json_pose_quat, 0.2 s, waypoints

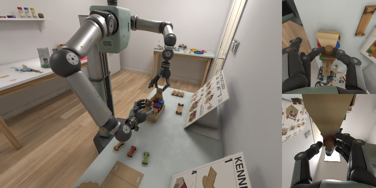R 355 -369 135, 32 95 0, -95 32 -7, 34, tips 0 -27 145, 23 25 147, 0 25 147, -23 25 147. L 423 -170 147, -8 -24 -97, 94 -34 0, 18, tips 0 18 144, 23 -78 145, 0 -17 146, -23 -77 145. Base. Camera 421 -958 566, -15 85 -51, 98 18 2
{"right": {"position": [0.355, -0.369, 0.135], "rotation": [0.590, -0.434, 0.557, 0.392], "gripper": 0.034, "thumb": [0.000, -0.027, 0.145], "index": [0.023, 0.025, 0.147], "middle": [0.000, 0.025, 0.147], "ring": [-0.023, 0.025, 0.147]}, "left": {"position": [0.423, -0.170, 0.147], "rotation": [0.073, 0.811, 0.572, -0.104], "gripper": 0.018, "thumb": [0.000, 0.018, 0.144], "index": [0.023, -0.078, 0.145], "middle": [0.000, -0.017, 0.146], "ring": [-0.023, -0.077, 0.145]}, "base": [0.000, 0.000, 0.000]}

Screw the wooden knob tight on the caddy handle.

{"right": {"position": [0.354, -0.369, 0.135], "rotation": [0.661, -0.555, 0.443, 0.242], "gripper": 0.035, "index": [0.023, 0.024, 0.146]}, "left": {"position": [0.423, -0.170, 0.146], "rotation": [0.073, 0.811, 0.571, -0.105], "gripper": 0.004, "thumb": [0.000, -0.011, 0.128], "index": [0.023, -0.078, 0.144], "middle": [0.000, 0.024, 0.121]}}
